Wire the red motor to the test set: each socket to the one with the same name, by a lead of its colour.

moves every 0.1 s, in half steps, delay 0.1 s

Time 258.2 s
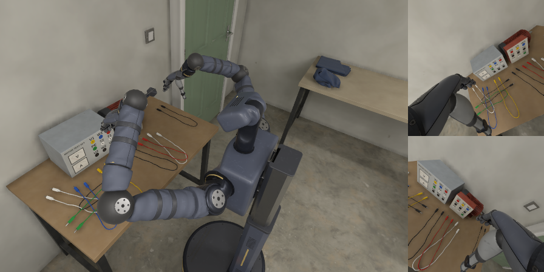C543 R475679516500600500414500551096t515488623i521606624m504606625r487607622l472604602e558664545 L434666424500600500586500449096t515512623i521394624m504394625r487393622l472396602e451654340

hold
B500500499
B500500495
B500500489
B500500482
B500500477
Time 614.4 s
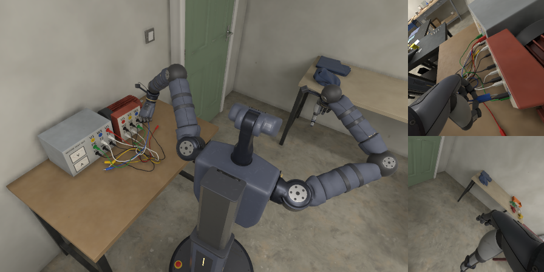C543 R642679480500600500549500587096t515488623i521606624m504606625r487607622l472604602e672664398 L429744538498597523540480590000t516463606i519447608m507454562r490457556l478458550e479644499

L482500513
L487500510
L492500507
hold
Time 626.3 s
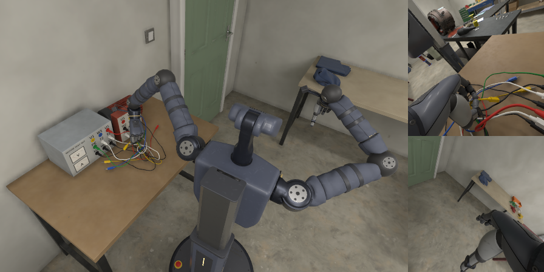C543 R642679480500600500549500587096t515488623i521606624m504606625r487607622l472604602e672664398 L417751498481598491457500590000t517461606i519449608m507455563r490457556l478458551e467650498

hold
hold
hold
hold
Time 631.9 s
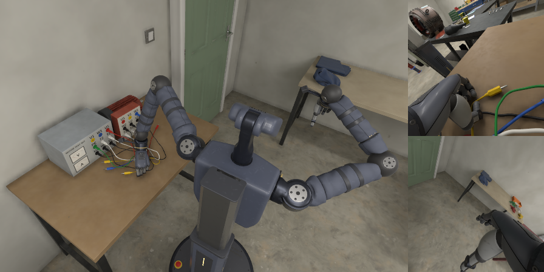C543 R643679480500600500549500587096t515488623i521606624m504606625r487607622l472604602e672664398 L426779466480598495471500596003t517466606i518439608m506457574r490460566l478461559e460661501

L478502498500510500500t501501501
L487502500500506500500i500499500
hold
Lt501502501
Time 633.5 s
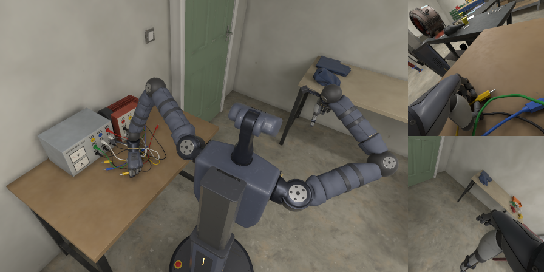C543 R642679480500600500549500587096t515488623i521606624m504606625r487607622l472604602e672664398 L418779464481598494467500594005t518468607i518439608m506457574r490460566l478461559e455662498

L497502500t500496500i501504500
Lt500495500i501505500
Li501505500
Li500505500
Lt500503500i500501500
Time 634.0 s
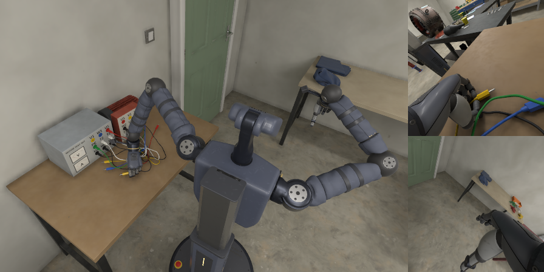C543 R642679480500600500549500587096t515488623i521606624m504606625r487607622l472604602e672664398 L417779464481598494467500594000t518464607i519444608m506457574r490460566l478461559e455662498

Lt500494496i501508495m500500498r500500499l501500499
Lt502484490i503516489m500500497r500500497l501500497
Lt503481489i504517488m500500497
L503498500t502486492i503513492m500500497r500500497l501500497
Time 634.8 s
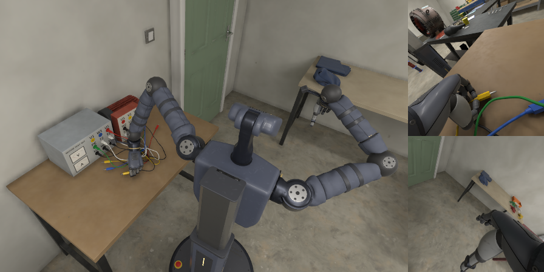C543 R642679480500600500549500587096t515488623i521606624m504606625r487607622l472604602e672664398 L419777463481598493467500594000t518463606i519447608m506457569r490460561l479461555e457660498

L512428502500502500500m500500497r500499497l500499498
L505414509500504500500
L505406517501506498500m500499498l500499498
L504402524503510497500t502488493i502512492m500499498r500499499e552428464
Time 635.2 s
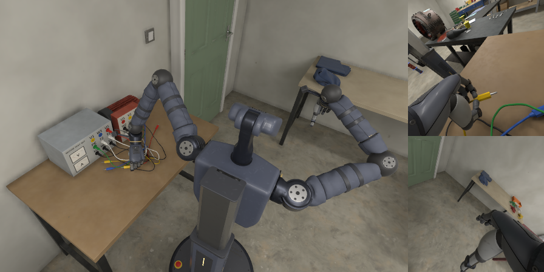C543 R642679480500600500549500587096t515488623i521606624m504606625r487607622l472604602e672664398 L422760464481598494469499595000t517463606i520447608m506457565r490459558l478460552e468644495

L502406535503512497500t502485492i502514491l500499499e552434464
L505418548504514498500t502483490i503516489m500499499r500499499e552448470
L506444563505522497500t503481488i504518487r500499499e542466480
L508468576507530495500t504480487i505519486r500499499e530478485
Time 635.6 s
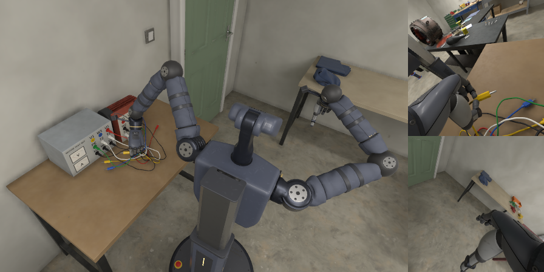C543 R642679480500600500549500587096t515488623i521606624m504606625r487607622l472604602e672664398 L423741473482598499478497598000t517462606i519447607m506455563r490458557l478459551e478633488

L509486582507534495500t504479486i505520485r499499499
L508496583508534493500
L508500583509534495500t503480488i504518487
L509500584509534495500t502484491i503515490m500500499r500499499l500499499
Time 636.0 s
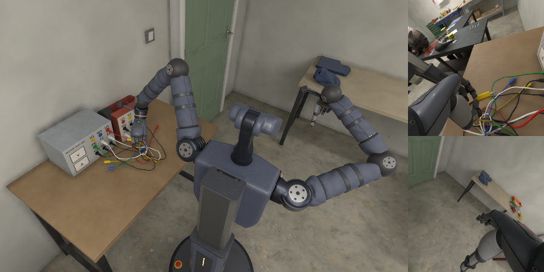C543 R642679480500600500549500587096t515488623i521606624m504606625r487607622l472604602e672664398 L425739491487599508502492600000t517462605i519447607m506455563r490457556l478459551e482631487

L509500584509534495500t502489494i502511493m500499498
L509502582508534493500t502490495i502510494m500500499
L508506576508532493500e488504503
L506510569509530495500m500500501
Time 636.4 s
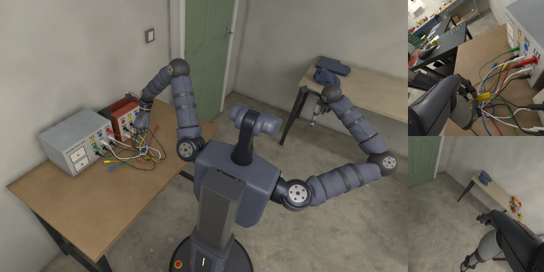C543 R642679480500600500549500587096t515488623i521606624m504606625r487607622l472604602e672664398 L428739509495599516527486595000t517463606i519447608m506455561r490457555l478458550e481633489

L504516559508524496500
L504520547505518497500
L505520532504510498500
L502516520503506500500
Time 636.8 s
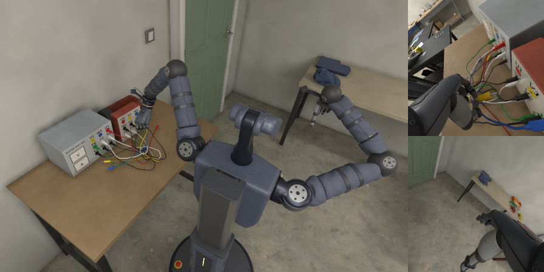C543 R642679480500600500549500587096t515488623i521606624m504606625r487607622l472604602e672664398 L429742520500598520540481590000t517463606i519447608m506454562r490457555l478458550e479635491

L501508508501504498500
hold
hold
hold
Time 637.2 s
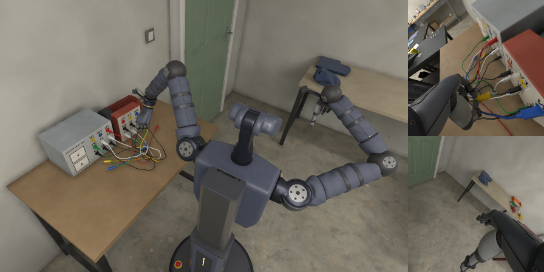C543 R642679480500600500549500587096t515488623i521606624m504606625r487607622l472604602e672664398 L429744523502598521543480588000t517463606i519447608m506454562r490457555l478458550e479636492

L492500507502500504500
L483502512503500505500
L475502516503500505500
L471502520504500508500
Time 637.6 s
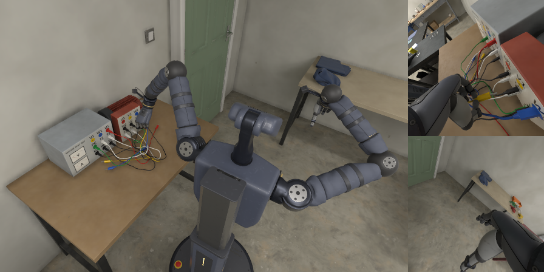C543 R642679480500600500549500587096t515488623i521606624m504606625r487607622l472604602e672664398 L427744524499597523544480588000t517463606i519447608m506454562r490457555l478458550e478638493

L468500523505500509500
L470500522504500508500
L473500517
L477500515502500501500
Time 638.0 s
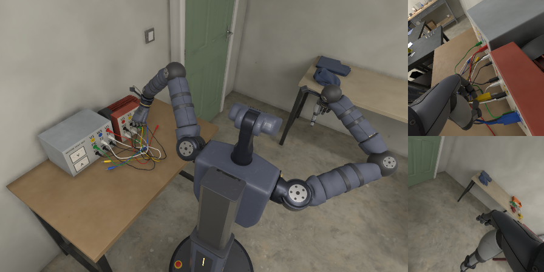C543 R642679480500600500549500587096t515488623i521606624m504606625r487607622l472604602e672664398 L420744529494597525545480587000t517463606i519447608m506454562r490457555l478458550e477641496

L483500512
L488500508
hold
hold
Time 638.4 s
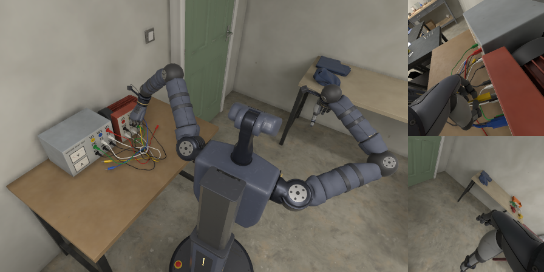C543 R642679480500600500549500587096t515488623i521606624m504606625r487607622l472604602e672664398 L417745531494596526545479587000t517463606i519447608m506454562r490457555l478458550e475642497

hold
hold
hold
L496500505t502488494i502512493r500500501l501501501
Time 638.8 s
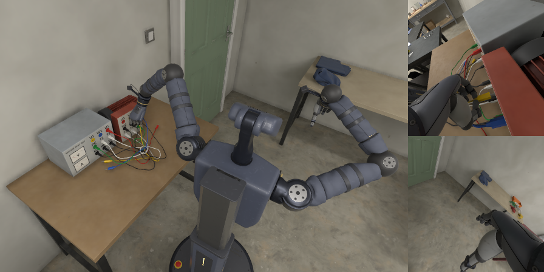C543 R642679480500600500549500587096t515488623i521606624m504606625r487607622l472604602e672664398 L417745531494596526545479587000t517463606i519447608m506454562r490457555l478458550e475642497

L494498508t503487493i503513492
L491498511t503485491i503515490
L488500511t504482489i504517488
L487502513500498500500t504480487i504519486
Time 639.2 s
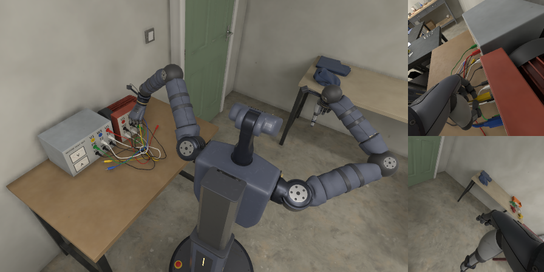C543 R643679480500600500549500587096t515488623i521606624m504606625r487607622l472604602e672664398 L416744532494596526545480587000t516462606i519447608m506454562r490457556l478459551e475643497

L487500513500496500500t505478485i505521483
L486498514500496500500t506476482i506523480e486510502
L485500516502498501500t507474481i507525478e484510500
hold
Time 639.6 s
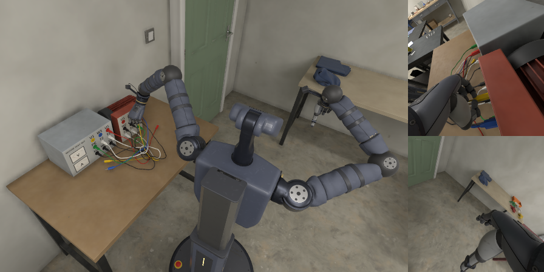C543 R643679480500600500549500587096t515488623i521606624m504606625r487607622l472604602e672664398 L415744533493597525542480589000t515461605i519447608m506454562r490457556l478459551e473645498

L487500513502500501500
hold
hold
L497498503500506500500
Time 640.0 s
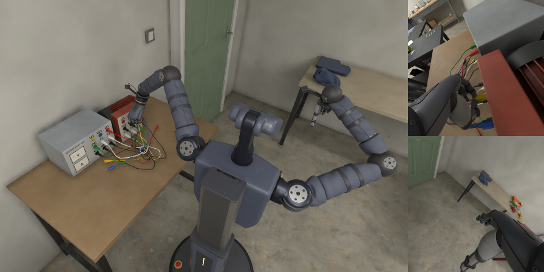C543 R643679480500600500549500587096t515488623i521606624m504606625r487607622l472604602e672664398 L414745534493596525541480589000t515460604i519446608m506454562r490457556l478459551e472646498

L500498497500508500500t506480486i505521483m500500502r500501501l500500501
L500500497500506500500t504493496i502508493m500501504r500502503l501501503
Lt502505501i499494499m500503508r500503506l501502507
Lt502508502i499491500m500501506r500502508l500501504
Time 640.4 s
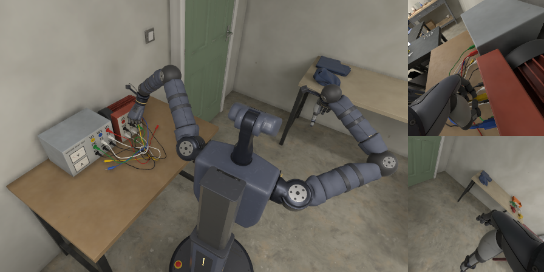C543 R642679480500600500549500587096t515488623i521606624m504606625r487607622l472604602e672664398 L414745534493596526545480587000t516461605i519446608m506455565r490459558l478459553e473644497

Lt502508502i499491500
Lt501505501i499495500m500500502r500499503l500500502
Lt500501500i500499500m500500502r500500502
L504492498m500500502r500500501
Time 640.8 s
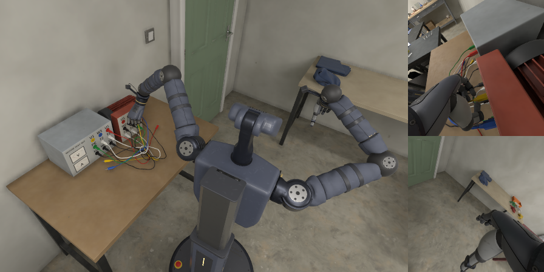C543 R642679480500600500549500587096t515488623i521606624m504606625r487607622l472604602e672664398 L414745534494596526545480587008t518469607i518437607m506457571r490460565l478460558e473644497

L508480493i500501500m500500502l500500501
L518468487497496500500i500501500m500500502
L533462475496486502500m500500502
L528468456493478502500
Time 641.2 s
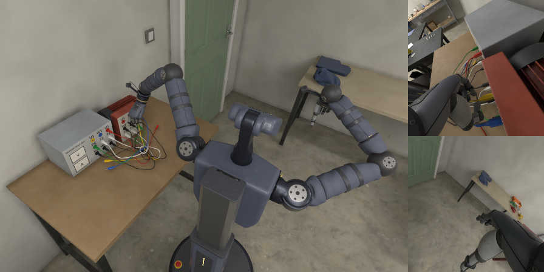C543 R642679480500600500549500587096t515488623i521606624m504606625r487607622l472604602e672664398 L418739531492597524541481589007t518469606i518437608m506457573r490460566l478460559e477640495

L503480433492474504500l501501501
L481492415490472502500
L470498404490470502500e487490484
L468502400490470502500
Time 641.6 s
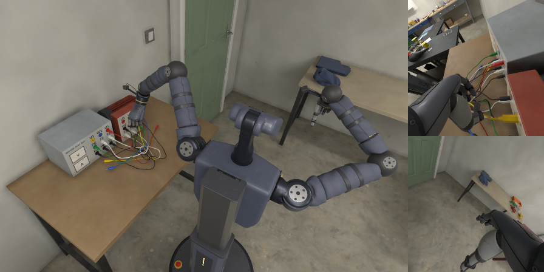C543 R643679480500600500549500587096t515488623i521606624m504606625r487607622l472604602e672664398 L417736516486598517525487596007t518469606i518437608m506457574r490460566l479461560e479637493

L469500401490472502500
L471500402490472502500
L470502399492472504500
L470512404492474504500e471506495
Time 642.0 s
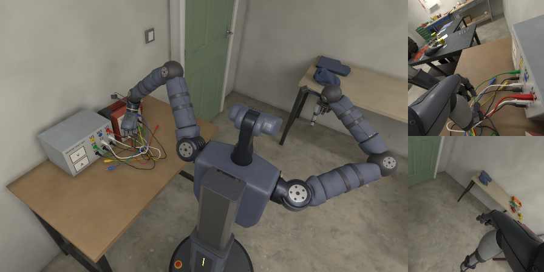C543 R643679480500600500549500587096t515488623i521606624m504606625r487607622l472604602e672664398 L409736492481598506502494600007t518469606i518437608m506457574r490460566l479461560e474636490

L472526411490476502500e462516500
L476540424493480502500
L483550445496486502500
L489546466496492502500
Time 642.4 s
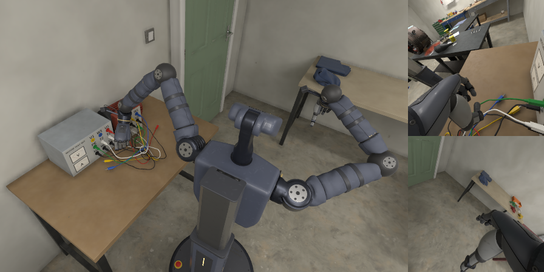C543 R642679480500600500549500587096t515488623i521606624m504606625r487607622l472604602e672664398 L404743476480598499488498599007t518469606i518437608m506457574r490460566l479461560e468639490

L493534479496494502500
L496520489
hold
hold
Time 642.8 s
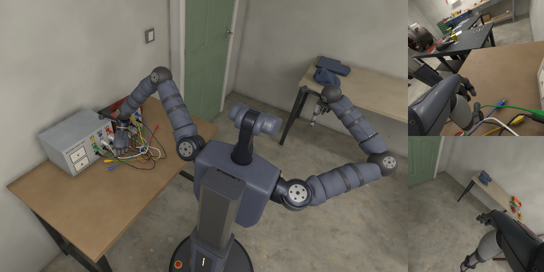C543 R642679480500600500549500587096t515488623i521606624m504606625r487607622l472604602e672664398 L402749472479598497484500599007t518469606i518437608m506457574r490460566l479461560e463645492

L500500500
hold
L494502495
L483506486
L472512480500498500500
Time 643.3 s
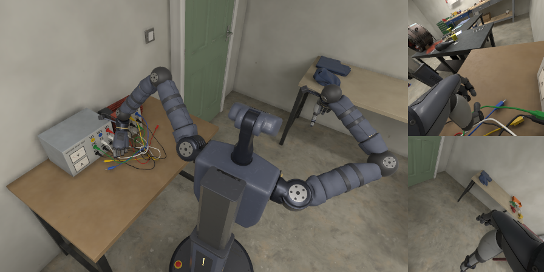C543 R642679480500600500549500587096t515488623i521606624m504606625r487607622l472604602e672664398 L402750471479598497485500599007t518469606i518437608m506457574r490460566l479461560e463645492

L466514475
L464518474500498503500
L468524477
L475532480
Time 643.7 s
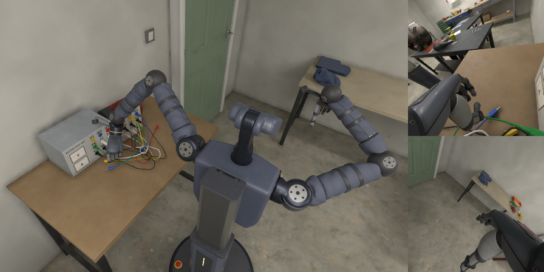C543 R642679480500600500549500587096t515488623i521606624m504606625r487607622l472604602e672664398 L394754466478597496483500599007t518469606i518437608m506457574r490460566l479461560e456650491

L484540487499498502500
L492546494
L493548497500498503500
L496546502
